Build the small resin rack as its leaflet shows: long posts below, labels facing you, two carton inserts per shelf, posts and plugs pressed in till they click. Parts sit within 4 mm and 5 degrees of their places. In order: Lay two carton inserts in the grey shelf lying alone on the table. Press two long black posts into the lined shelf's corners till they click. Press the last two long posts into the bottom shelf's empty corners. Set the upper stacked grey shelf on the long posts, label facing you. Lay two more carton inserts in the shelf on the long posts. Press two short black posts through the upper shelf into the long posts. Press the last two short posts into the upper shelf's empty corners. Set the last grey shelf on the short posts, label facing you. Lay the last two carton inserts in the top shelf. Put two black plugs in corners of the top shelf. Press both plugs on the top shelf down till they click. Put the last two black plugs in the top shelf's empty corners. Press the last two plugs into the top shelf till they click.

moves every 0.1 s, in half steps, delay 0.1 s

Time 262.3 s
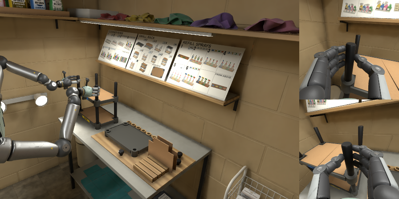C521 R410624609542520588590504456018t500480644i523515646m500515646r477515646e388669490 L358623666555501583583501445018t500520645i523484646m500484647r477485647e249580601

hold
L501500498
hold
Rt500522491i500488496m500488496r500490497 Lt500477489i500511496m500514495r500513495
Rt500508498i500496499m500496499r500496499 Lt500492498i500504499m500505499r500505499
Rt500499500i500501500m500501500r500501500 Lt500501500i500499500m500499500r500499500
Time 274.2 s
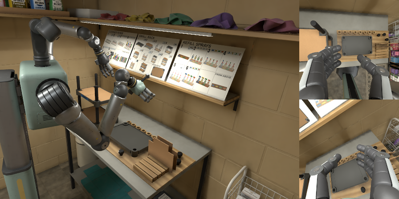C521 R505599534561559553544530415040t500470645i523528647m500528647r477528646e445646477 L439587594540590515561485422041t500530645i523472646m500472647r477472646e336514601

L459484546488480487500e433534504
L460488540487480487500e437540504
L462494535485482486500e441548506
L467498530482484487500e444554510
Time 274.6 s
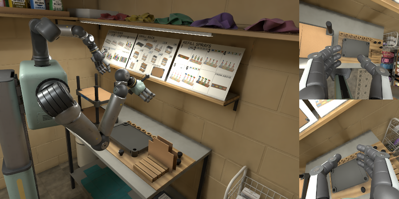C521 R505599534561559553544530415040t500470645i523528647m500528647r477528646e444646477 L430583605547587513570472434041t500530645i523472646m500472647r477472646e321522602

L471504521480488486500e452558511
L478508513480492486500e459558511
L484510505480494486500e469562513
L492510498481496488500e478560516
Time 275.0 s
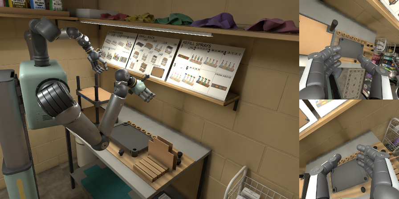C521 R505599534561559553544530415040t500470645i523528647m500528647r477528646e445646477 L424584611556583504571455446041t500530645i523472646m500472647r477472646e309535605

L499512493483498489500e487552516
L504512488484502492500e493550519
L505510485486504493500e497548519
L506510483488502494500e497540514
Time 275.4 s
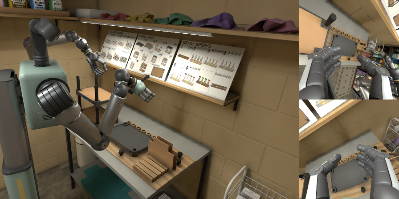C521 R505599534561559553544530415040t500470645i523528647m500528647r477528646e444646477 L424587610562578493567442454041t500530645i523472646m500472647r477472646e305548608

L506508483490504493500e501536512
L508504484492504494500e504528511
L506502488495502497500e508520511
L503502490496502498500e507516508
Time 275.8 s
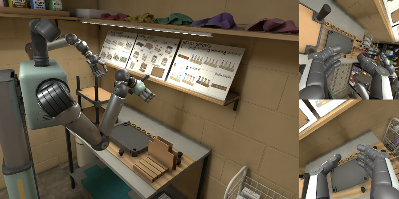C521 R505599534561559553544530415040t500470645i523528647m500528647r477528646e445646477 L426589607566574485563435458041t500530645i523472646m500472647r477472646e305556611

Le504510504
L500498496
hold
hold
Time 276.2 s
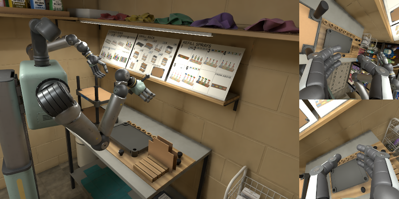C521 R505599534561559553544530415040t500470645i523528647m500528647r477528646e445646477 L426589607566573484562434458041t500530645i523472646m500472647r477472646e306558612

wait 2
L501498494498502499500
L504500488496502498500
L505502485495504497500e509518509
L509504482493506496500e515530514
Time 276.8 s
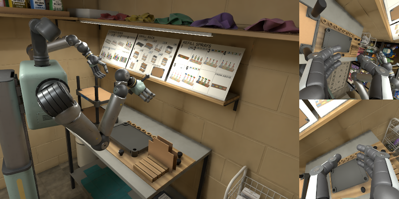C521 R505599534561559553544530415040t500470645i523528647m500528647r477528646e445646477 L427590605567572481561433459041t500530645i523472646m500472647r477472646e306558612

L513504478493506496500e516530517
L517506471493508496500e522530518
L522504464491512495500e529532522
L526504457490514497500e537532525
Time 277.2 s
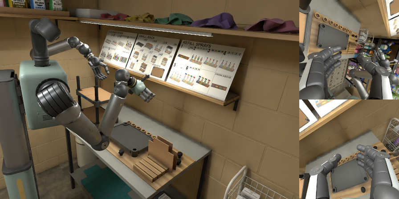C521 R505599534561559553544530415040t500470645i523528647m500528647r477528646e445646477 L430591600567569473557428460041t500530645i523472646m500472647r477472646e309564615

L527502451490516497500e543528526
L529504447493518496500e544530524
L530500441495520497500e551526523
L529500438496520500500e556514522
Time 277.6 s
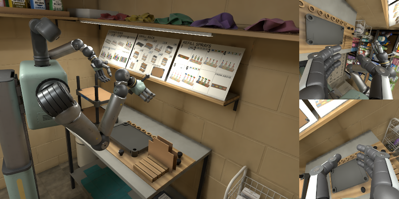C521 R505599534561559553544530415040t500470645i523528647m500528647r477528646e445646477 L437592590565565460550424458041t500530645i523472646m500472647r477472646e318571620

L528498436499522502500e562500520
L526500435502522501500e561494517
L523500437504522502500e560488515
L517500439506522505500e564480515
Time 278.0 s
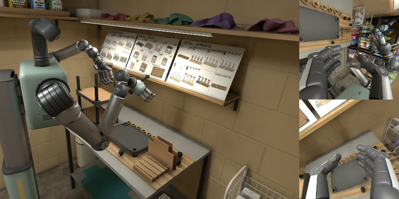C521 R505599534561559553544530415040t500470645i523528647m500528647r477528646e445646477 L443592576557565450543425450041t500530645i523472646m500472647r477472646e331572625

L513500444509520505500e560476510
L510504449511518505500e555468506
L506506456512516506500e550464503
L504504462512514506500e545462500
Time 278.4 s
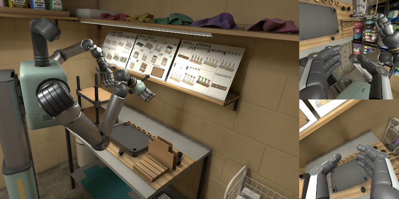C521 R505599534561559553544530415040t500470645i523528647m500528647r477528646e445646477 L445593565546571447538430439041t500530645i523472646m500472647r477472646e344567627

L502504470512512506500e539464497
L499504475511510505500e532464494
L498504481511508505500e525468495
L500504487509506505500e522474496
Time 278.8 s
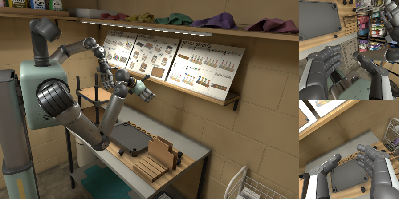C521 R505599534561559553544530415040t500470645i523528647m500528647r477528646e445646477 L446595559538578450535438430041t500530645i523472646m500472647r477472646e352558627

L498502490507504504500e518480496
L499500493e511488496
hold
hold
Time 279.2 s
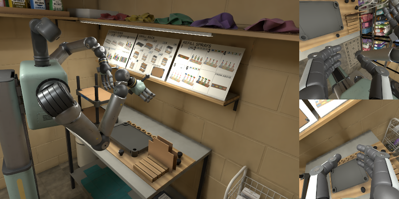C521 R505599534561559553544530415040t500470645i523528647m500528647r477528646e445646477 L446596558535581452535441427041t500530645i523472646m500472647r477472646e355554626

hold
R508516515490490493500t500504500i500496500m500496500r500498501 L504510504502500501500t500497500i500503500m500503500r500503500
R518536536479478485500t500507500i500493500m500493500r500494501 L513520513504500502500t500494500i500506500m500507500r500507500
R526554556468470479500t500510500m500495500r500491501 L520530522504502502500t500491500i500510500m500510500r500510500
R531564567461464476500t500505500i500495500m500495500r500495500 L524536528505502503500t500498500i500501500m500501500r500501500
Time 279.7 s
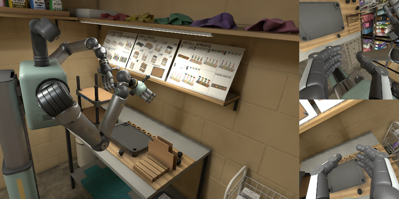C521 R507603538560560553552521417034t500473645i523525647m500525647r477527647e444646476 L447598560535581453535442426036t500528645i523474646m500474647r477474646e356554626

R534568571460460473500t500505500i500495500m500494500r500494500 L525540530505500503500t500488497i500505499m500506499r500505499
R531570572460458473500t500503499i500498499m500497499r500497499 L524540528505500503500t500499500i500501500m500502500r500502500
R527570570460458473500t500510496i500494498m500495498r500494498 L522540527505500503500t500497500i500504500m500505500r500504500
R526566569461458471500t500501500i500499500m500499500r500499500 L519538525505500503500t500499502i500503501r500503501
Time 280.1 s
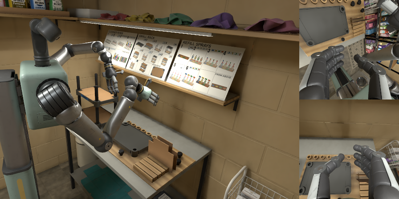C521 R515618554557565550574485435022t500479645i523519647m500519647r477519647e450645473 L453607567532583455536445424022t500520643i523479646m500480646r477480646e360556626

R521566564462458474500t500506498i500497499m500497499r500497499 L514536521505500503500t500493498i500503499m500504499r500503499
R514568561462458474500t500497502i500501501m500501501r500500501 L509538518505500503500t500482493i500509497m500509497r500509497
R507566557462458474500t500501500i500499500m500499500r500499500 L499538515505500503500t500499500i500501500m500500501r500501500e507502499
R503566555463456477500t500505499i500497500m500498500r500497500 L494538512504500502500t500498500i500502500m500501500r500502500
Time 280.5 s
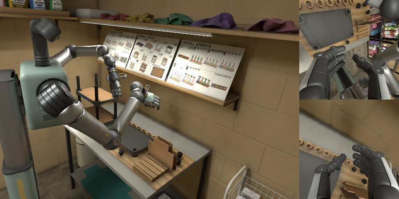C521 R519634570555569547583454470015t500484643i523517646m500516646r477517646e461639471 L456616572530586458537449422012t500515643i523484645m500485646r477484646e364558626

R498566553463454477500t500499500i500501500m500501500r500499500e545452514 L491536509504500502500t500508504i500497502m500496502r500496502
R494568551463454477500t500498501i500501500m500501500r500501500e542446519 L489538508504500504500
R495566549463454477500i500502501m500501501 L489538508504500504500
R497566550464456478500 L489538508505502503500
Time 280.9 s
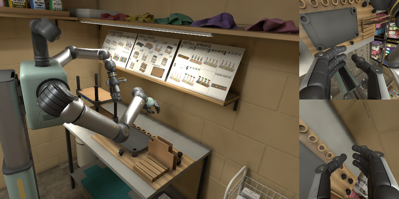C521 R520649582553573544576437514015t500484644i523517646m500517646r477516646e471629474 L455624575528587460538452421014t500516644i523484646m500484647r477484646e364560627

R497556541469462482500 L488532505m500499500
R496538530478472487500 L492522503504500502500
R497520514488484492500 L496510500
Rt500499500
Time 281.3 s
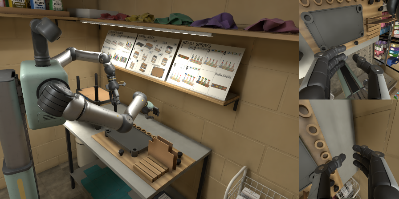C521 R519662591551576541558435548017t500482645i523518647m500517647r477517646e474620481 L453632577526589462538455419017t500518645i523483647m500483647r477483647e364562627

R500498496500498500500
hold
R498496499
R498488499e499486506 L498490499e503492499
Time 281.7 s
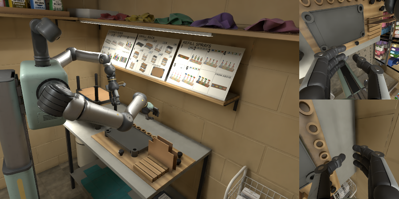C521 R519663592551576541556435551018t500481645i523518647m500517647r477517646e474619482 L453632577526589463538455419017t500518645i523483647m500483647r477483647e364562627

R497472496e500470504 L499474497e503476499
R498456495e500458504 L498456495e504462500
R498446495e499454506 L498448495e503456499
R499448497e499456506 L499448497e503456499
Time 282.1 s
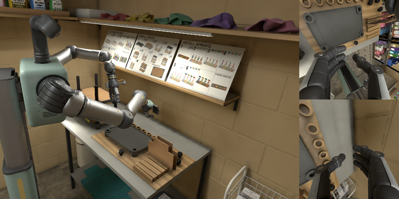C521 R519658592551576541556435551018t500481645i523518647m500517647r477517646e474614482 L453627577526589463538455419017t500518645i523483647m500483647r477483647e364557627

R498456499e499456506 L499456497e504460500
R499460497e497456505 L499460497e504462500
R500458496e498454504 L499460497e504460500
R500466496e498454504 L499468497e504460500
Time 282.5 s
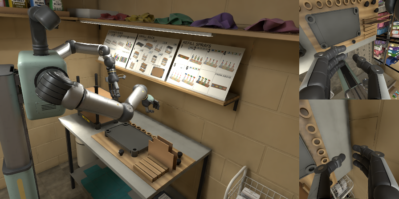C521 R519648592551576541556435551018t500481645i523518647m500517647r477517646e474605482 L453617577526589463538455419017t500518645i523483647m500483647r477483647e364548627

L498484495
hold
hold
R498494499
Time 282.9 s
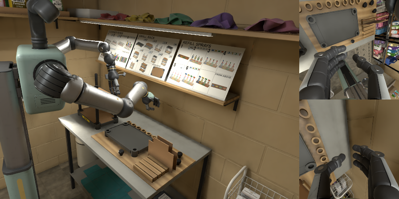C521 R519644592551576541556435551018t500481645i523518647m500517647r477517646e474599482 L453613577526589463538455419017t500518645i523483647m500483647r477483647e364543627

hold
R497496496 L499498497
R494504486493490496500 L499508502
R490512475484476492500 L503520508502500501500
